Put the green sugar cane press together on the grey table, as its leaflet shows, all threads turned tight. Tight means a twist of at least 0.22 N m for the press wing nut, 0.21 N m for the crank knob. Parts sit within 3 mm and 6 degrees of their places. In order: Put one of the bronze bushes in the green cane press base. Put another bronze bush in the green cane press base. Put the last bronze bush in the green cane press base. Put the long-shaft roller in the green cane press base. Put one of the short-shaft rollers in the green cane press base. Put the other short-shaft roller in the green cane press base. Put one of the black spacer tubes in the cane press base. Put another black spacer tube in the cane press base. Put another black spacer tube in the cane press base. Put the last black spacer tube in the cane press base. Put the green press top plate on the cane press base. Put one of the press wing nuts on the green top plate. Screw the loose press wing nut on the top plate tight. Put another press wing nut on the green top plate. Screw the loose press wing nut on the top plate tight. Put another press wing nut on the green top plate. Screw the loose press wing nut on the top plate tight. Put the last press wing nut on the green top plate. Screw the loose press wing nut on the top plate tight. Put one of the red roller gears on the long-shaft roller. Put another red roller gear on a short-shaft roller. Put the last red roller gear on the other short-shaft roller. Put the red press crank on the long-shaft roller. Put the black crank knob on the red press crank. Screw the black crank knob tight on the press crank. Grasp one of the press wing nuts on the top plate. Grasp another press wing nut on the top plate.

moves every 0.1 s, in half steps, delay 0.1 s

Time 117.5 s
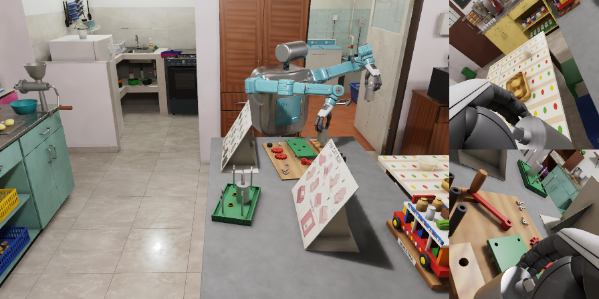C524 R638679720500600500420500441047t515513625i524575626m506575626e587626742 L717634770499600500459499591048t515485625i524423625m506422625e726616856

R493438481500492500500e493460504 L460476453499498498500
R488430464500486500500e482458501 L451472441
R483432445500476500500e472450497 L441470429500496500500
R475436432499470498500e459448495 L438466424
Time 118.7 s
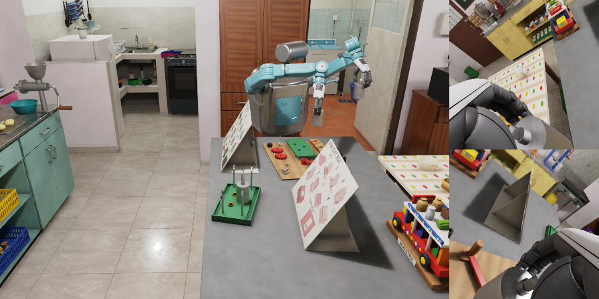C524 R619643691500600500466500406047t515513625i524575626m506575626e560605738 L682618724500600501453499588047t514485624i525423626m506422625e699596811

R435438491500466500500e416484503 L470480465
R433438498500466500500e415486507 L480484481
R429436505500466500500e414488511 L492488492
R425436513500466500500e413494516
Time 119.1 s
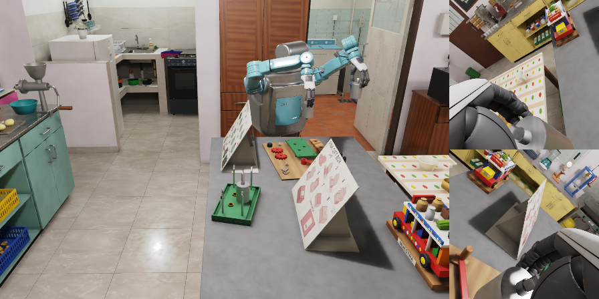C524 R605631689500600500492500400047t515513625i524575626m506575626e543602738 L676616716500600500452500588047t515485625i525423626m506422625e687595802

R420438518502466499500e414498520
R417440523502468499500e417502523
R417440529500470500500e422504526
R418444535500470500500e430506525
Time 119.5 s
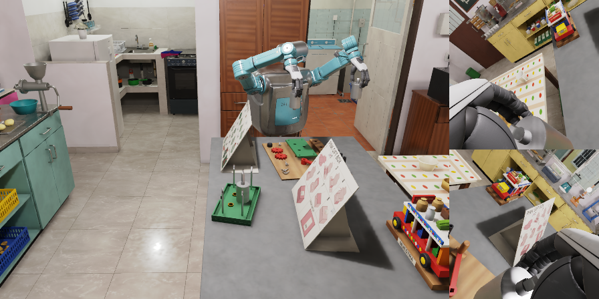C524 R588619692500600500517500401047t515513625i524575626m506575626e524601742 L676616716500600500452500588047t515485625i525423626m506422625e687595802

R419446539500470500500e433508529
R421454538501474502500 Lt504467491i497518496
R439482534501480502500
R459512524502486499500
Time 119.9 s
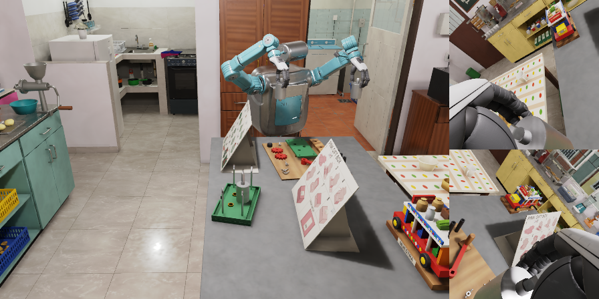C524 R570610700500600500537500407047t515513625i524575626m506575626e509603748 L676616716500600500452500588047t515485625i525423626m506422625e687595802

R481524514
R493520506
R499508504
hold
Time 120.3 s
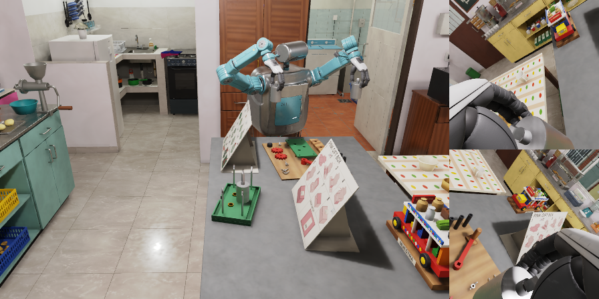C524 R567616702500600500541500409047t515513625i524575626m506575626e502608749 L676616716500600500452500588047t516485625i524423626m506423625e687595802

R501494502500500500500
hold
hold
hold
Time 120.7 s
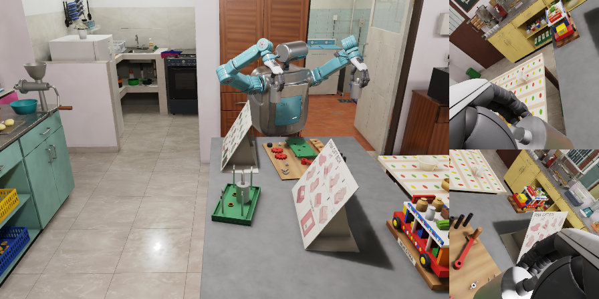C524 R567616702500600501541500409047t515513625i524575626m506575626e502609749 L676616716500600500452500588047t516485625i524423626m506423625e687595802

L499492504
R501492504
hold
hold
R499492502
